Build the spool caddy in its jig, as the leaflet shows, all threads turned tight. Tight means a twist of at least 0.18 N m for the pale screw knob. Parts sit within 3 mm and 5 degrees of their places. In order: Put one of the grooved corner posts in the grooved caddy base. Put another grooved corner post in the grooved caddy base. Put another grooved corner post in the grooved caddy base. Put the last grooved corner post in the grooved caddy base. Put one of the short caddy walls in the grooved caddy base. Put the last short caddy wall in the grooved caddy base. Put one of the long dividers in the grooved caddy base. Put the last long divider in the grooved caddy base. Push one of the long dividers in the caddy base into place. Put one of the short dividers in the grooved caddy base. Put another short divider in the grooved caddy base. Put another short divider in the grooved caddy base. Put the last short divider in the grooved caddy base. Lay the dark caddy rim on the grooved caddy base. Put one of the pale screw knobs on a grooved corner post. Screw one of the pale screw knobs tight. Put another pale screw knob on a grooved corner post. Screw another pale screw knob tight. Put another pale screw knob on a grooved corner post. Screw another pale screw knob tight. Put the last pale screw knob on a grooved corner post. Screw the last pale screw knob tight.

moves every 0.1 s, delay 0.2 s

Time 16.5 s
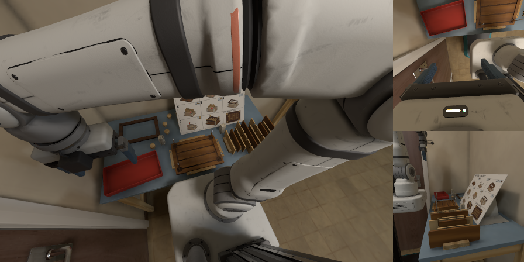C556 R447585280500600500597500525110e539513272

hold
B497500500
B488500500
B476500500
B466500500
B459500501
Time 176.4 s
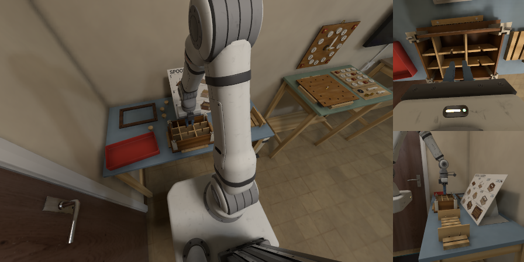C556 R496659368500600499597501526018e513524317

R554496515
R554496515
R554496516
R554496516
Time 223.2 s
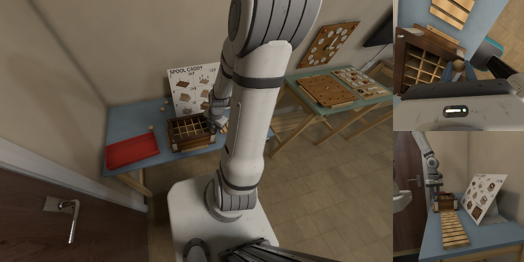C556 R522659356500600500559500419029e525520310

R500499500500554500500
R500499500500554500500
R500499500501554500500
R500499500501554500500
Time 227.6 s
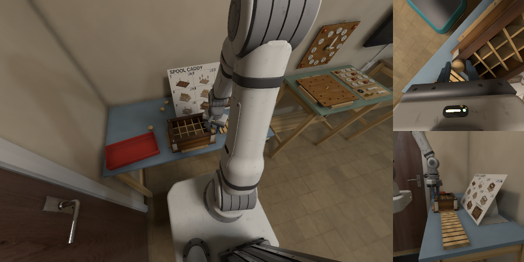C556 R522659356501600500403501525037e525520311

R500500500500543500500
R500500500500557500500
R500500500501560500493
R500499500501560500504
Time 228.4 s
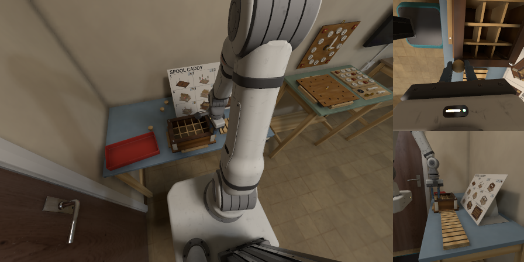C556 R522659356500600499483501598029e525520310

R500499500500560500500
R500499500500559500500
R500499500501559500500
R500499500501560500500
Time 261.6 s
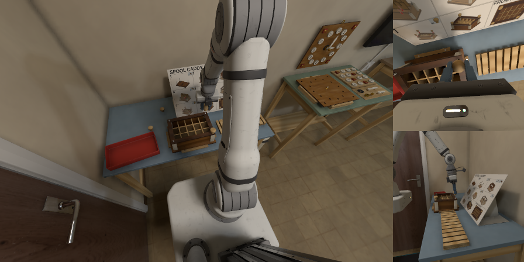C556 R513654390499599513599500512029e522526322

hold
R500501500
R499503500
R499505500
R500505500
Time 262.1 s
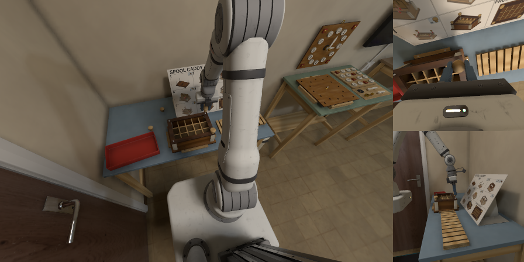C556 R513655390499599513599500512029e521526323

R500505499
R500506499
R500506500
R500506500
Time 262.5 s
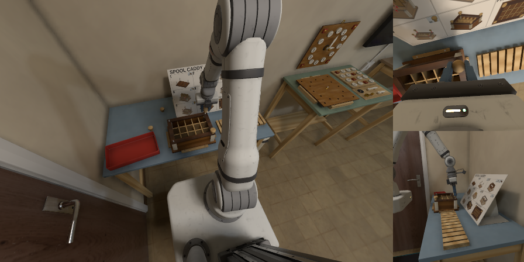C556 R513657390499599513599500512029e521527324

R500506500
R500499500
hold
hold
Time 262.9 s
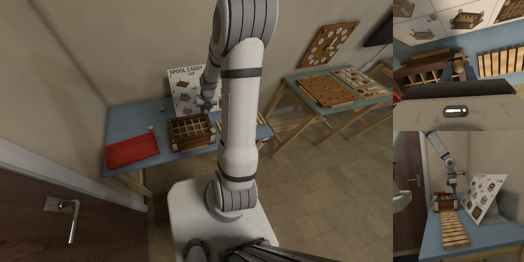C556 R513659390499599513599500512029e521528326

hold
hold
hold
hold
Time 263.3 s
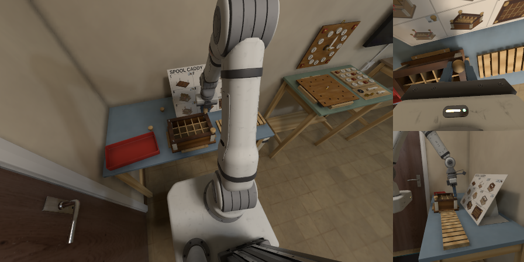C556 R513658390499599513599500512029e521527325

R500499500
R500498500
R500499500
R500503500
R500505500
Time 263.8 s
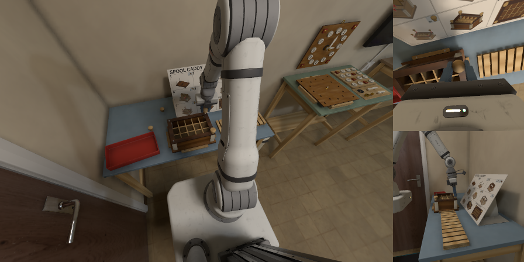C556 R513658390499599513599500512029e521527325

R500506500
R500505499
R500500500
hold
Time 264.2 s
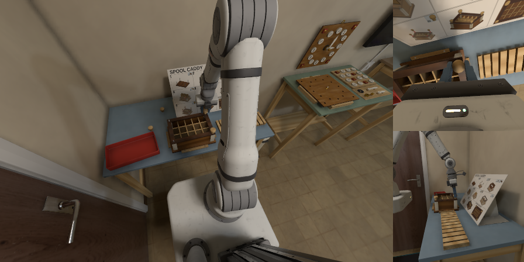C556 R513659391499599513599500512029e521528326

hold
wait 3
R500500500500500500510
R500500500500500500509
hold
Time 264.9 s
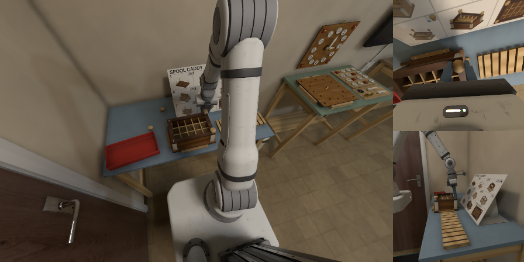C556 R513659390499599513599500512029e521528326

hold
hold
R500499499499500500500
R500500499497500500500
R500500499494500500500
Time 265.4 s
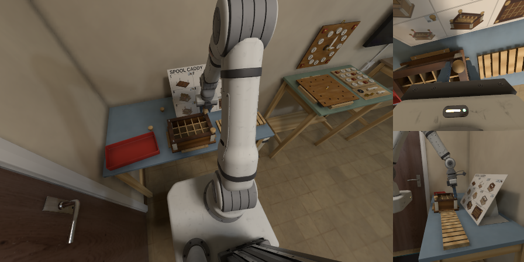C556 R513659390499599512599500512038e521528326

R500501500492500499500
R500500500492500499500
R500500499493500499500
hold
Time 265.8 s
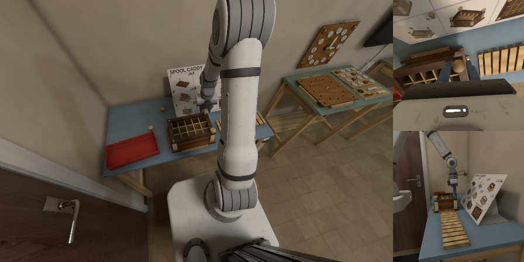C556 R513659390499600504599500512038e521530329

R500500500498500500500
R500500499499500500463
hold
hold
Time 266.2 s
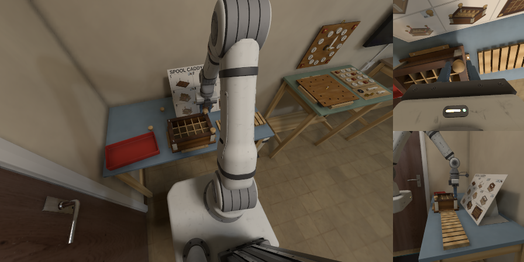C556 R513659390500600499599500512038e521531330

hold
hold
hold
R500500500500523500500
R500500500500546500500
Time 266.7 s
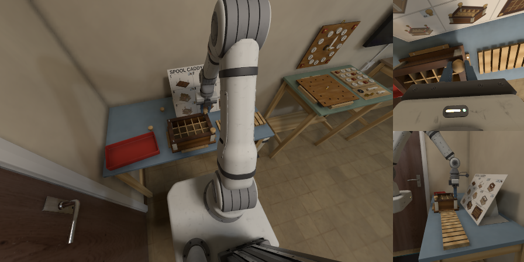C556 R513659390500600499599500512029e521531330

R500500500500559499500
R500500500500559499500
R500500500500559499500
R500500500500560499500
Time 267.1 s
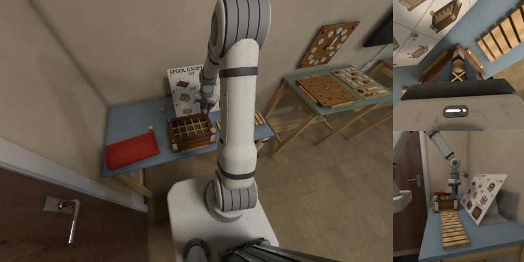C556 R513659390500600499583500445029e521531330

R500500500500560499500
R501500500500560499500
R501500500500559499500
R501500499500559499500
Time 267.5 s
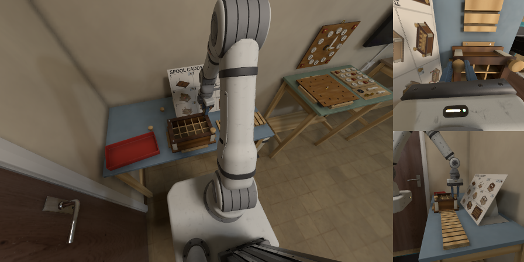C556 R513659390500600499515499401029e521531330

R501500499500560500500
R501500499500560500500
R501500499499560499500
R500500499499556499500
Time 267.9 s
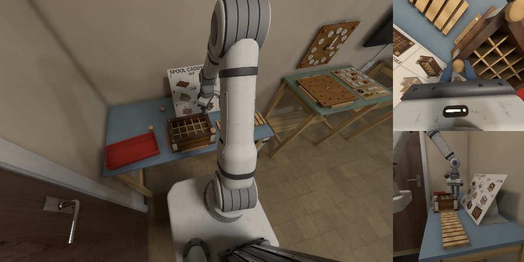C556 R513659390500600499437499422029e521530330

R500500499500537499500
R500499499500515500500
hold
hold
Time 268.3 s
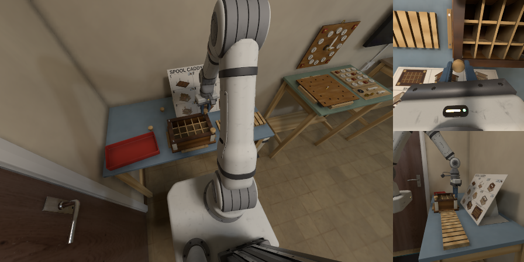C556 R513660390500600499406500465029e521531330

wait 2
R500500499500498500510
R500500499500493500508
R500499499500475500500
R500499500500455500500
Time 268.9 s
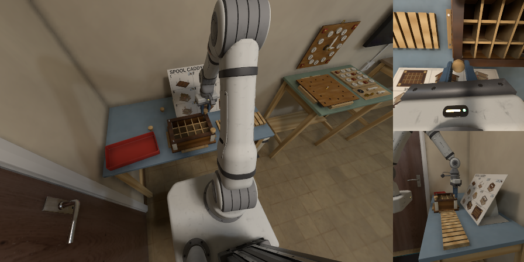C556 R513660390500600499409500459038e521531330

R500500500500443500500
R500500500500441501500
R500500500500441501500
R500500500500441501500
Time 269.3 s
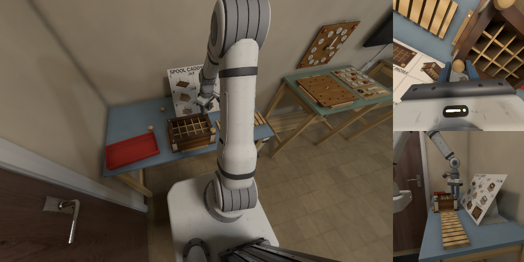C556 R513659390500600499454499411037e521531330

R500500500500441500500
R500500500500441500500
R500499500500441500500
R500499500500442501500
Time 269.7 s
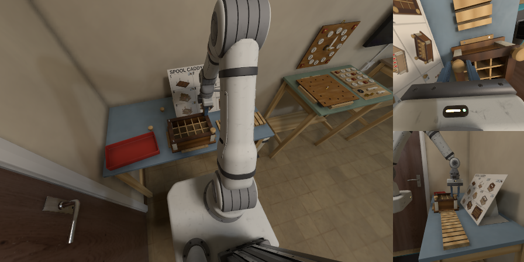C556 R513660390500600499543499410037e521531330

R500500500500442501500
R500500500500441501500
R500500500500441500500
R500500499500441500500
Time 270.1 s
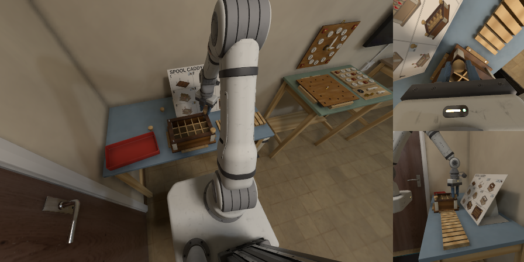C556 R513659390499600499595500470037e521531330

R500500499500441500500
R500500500500441501500
R500499500500441501500
R501500500500441500500
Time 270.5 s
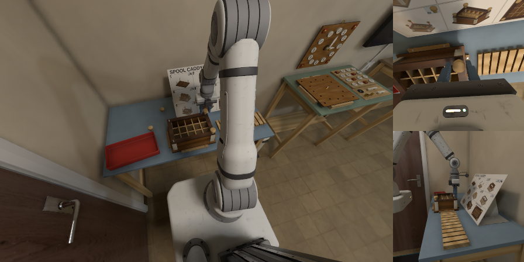C556 R513659390499600499587501549037e521531330

R500500500500441500500
R500500500500441500500
R500500500500441501500
R500499500500441501500
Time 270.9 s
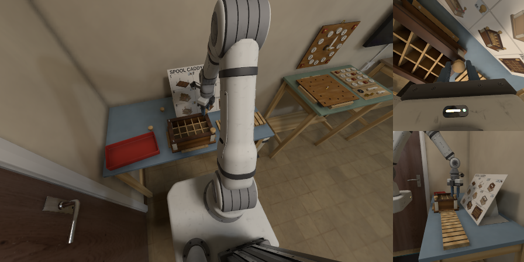C556 R513660390500600498523502597037e521531330

R500500500500441501500
R500500500500441501500
R500500500501442501500
R500499500501442501500
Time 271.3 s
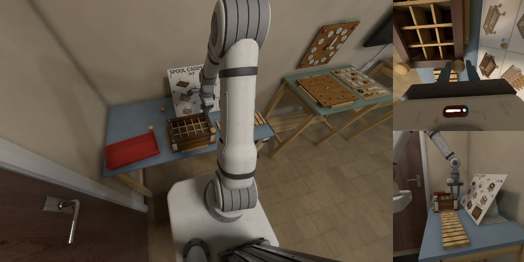C556 R513660390500600498453502588037e521531330

R500499500500441500500
R500500500500444500488
R500500500500462500500
R500500499500486500500
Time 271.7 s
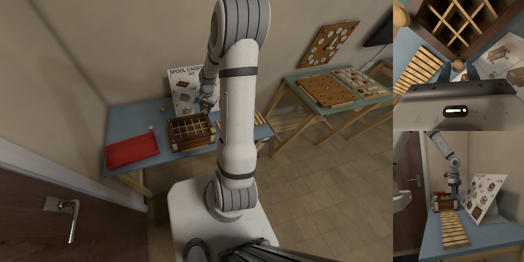C556 R513659390500600498402501520037e521531330

R500500499500518500500
R500500500500543500500
R500500500500557500500
R500500500500560499494
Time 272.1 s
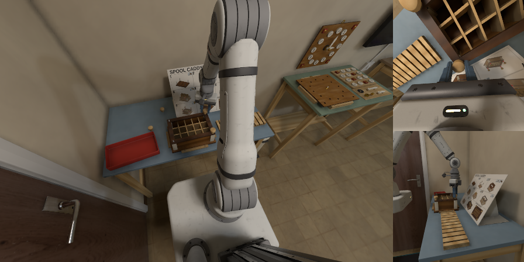C556 R513659390500600498413501549029e521531330

R500500500500560499500
R500500500500559499500
R500500500500559500500
R500500500500560500500
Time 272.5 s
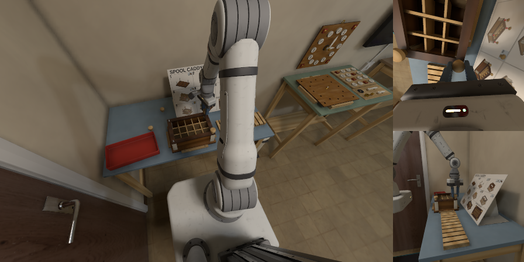C556 R513659390500600499477501597029e521531330

R500500500500560499500
R500500499499560499500
R500500499500559500500
R500500499500559500500
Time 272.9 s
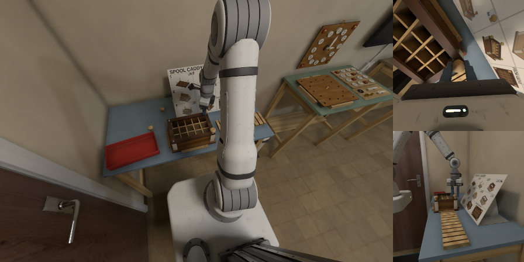C556 R513659390500600499548501588029e521531330

R500500499500559500500
R500500499499560499500
R500500499499560500500
R500500499499560500500
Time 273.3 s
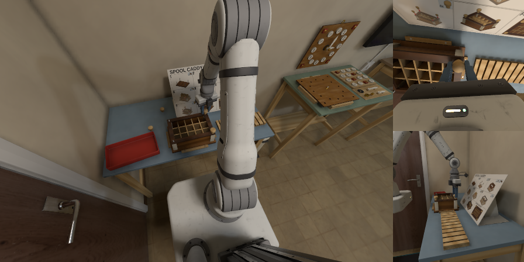C556 R513659390500600499599500514029e521530330

R500500499500559499500
R500500499500559499500
R500500499500560499500
R500500499500560500500
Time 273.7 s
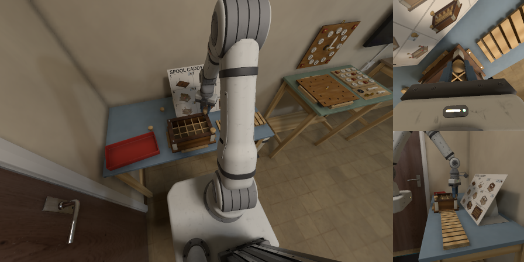C556 R513660390500600499584500445029e521530330

R500499499500560500500
R500499500500559500500
R500499500500559500500
R500499500500560499500
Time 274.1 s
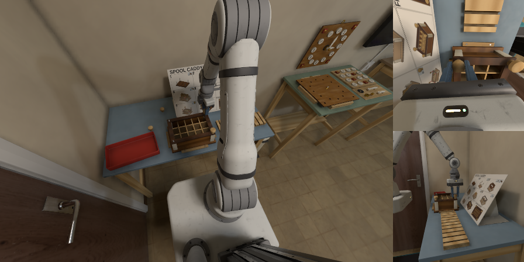C556 R513660390500600499506499400029e521530330

R500499500499560499500
R500499500500559500500
R500499500500559500500
R500499500500556500500
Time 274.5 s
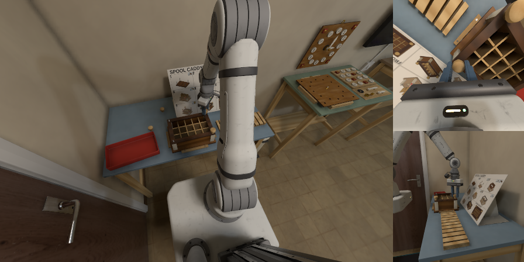C556 R513660390500600499430499428029e521531330

R500499500500537499500
hold
R500499500500503500500
hold
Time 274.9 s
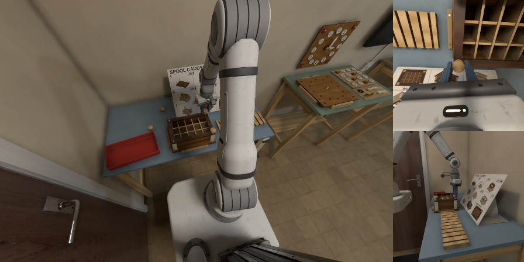C556 R513660390500600499407500464029e521531330

hold
R500499500500498500510
R500499500500493500507
R500499500500474500500
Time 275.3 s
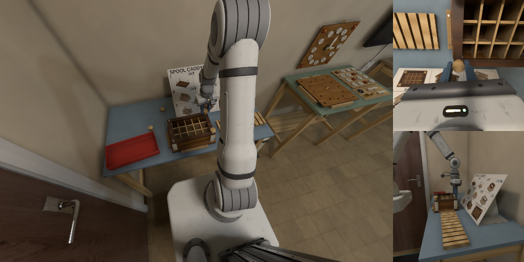C556 R513659390500600499407500463035e521531330

R500500499500455501500
R500500499500444501500
R500500500500442501500
R500500500500441500500
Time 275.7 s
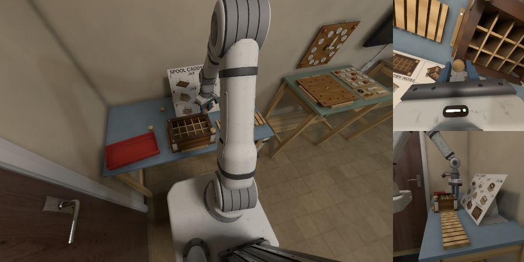C556 R513659390500600499445499416036e521531330

R500500500500441500500
R500500500500441501500
R500500500500441501500
R500500500500441501500
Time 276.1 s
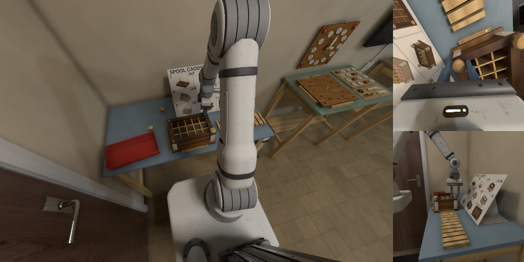C556 R513659390500600499524499403036e521531330

R500500499500441500500
R500500499500441500500
R500500500500441501500
R500499500500442501500
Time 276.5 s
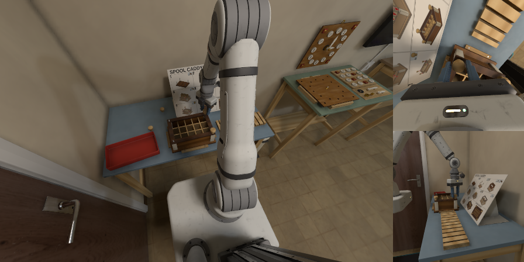C556 R513660390500600499582499443036e521530330

R500499500500442501500
R500500500500441500500
R500500500500441500500
R500500500500441500500
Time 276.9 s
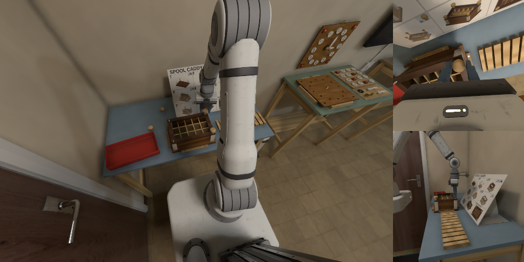C556 R513659390500600499598501521036e521531330

R500500499500441501500
R500500500500441501500
R501500500500441500500
R500499500500441500500
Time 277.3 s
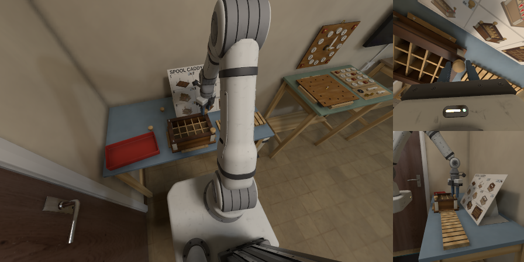C556 R513660390499600499551501586036e521531330

R500499500500441500500
R500500500500442501500
R500500500500442501500
R500500500500441501500
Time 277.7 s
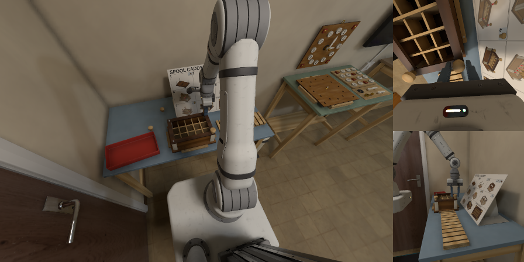C556 R513659390500600498463502593036e521531330

R500500500500441501500
R500500500500441501500
R500500500500445501488
R500499500501462500500
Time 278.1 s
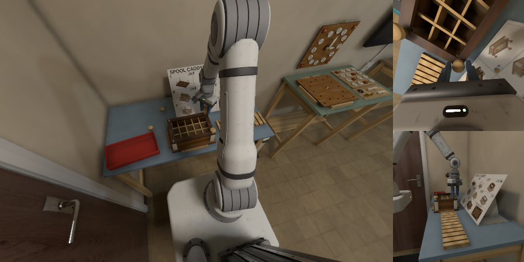C556 R513660390500600498411501545036e521531330

R500499500501486500500
R500500500500518500500
R500500500500543500500
R500500500500557499500
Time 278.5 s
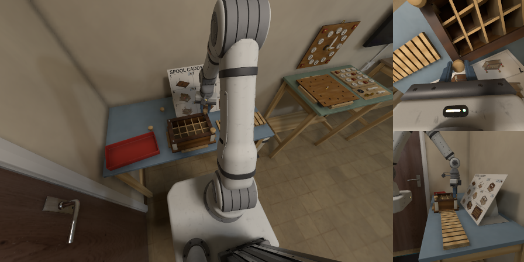C556 R513659390500600499405501531029e521531330

R500500500500559499494
R500500500500560499500
R500500500500560500500
R500500499500559500500
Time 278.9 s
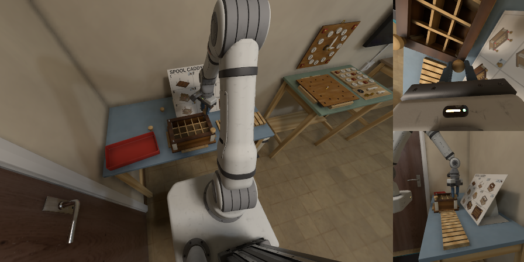C556 R513660390500600499458501591029e521531330

R500499499499559499500
R500499499499559499500
R500499500500560499500
R500499500500560500500
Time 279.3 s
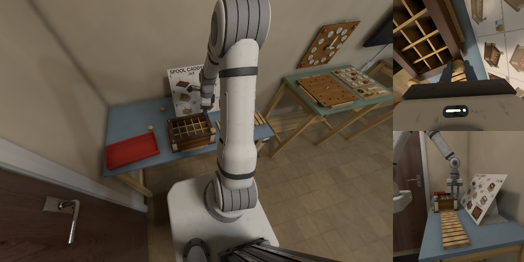C556 R513660390500600499538501592029e521531330

R500499500500560500500
R500499499500559499500
R500499499500559499500
R500499499500559499500
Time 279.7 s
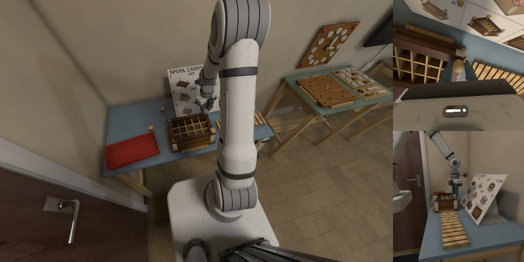C556 R513660390500600499590501543029e521531330

R500499499500560500500
R500499499500560500500
R500499499500560499500
R500499499500559499500
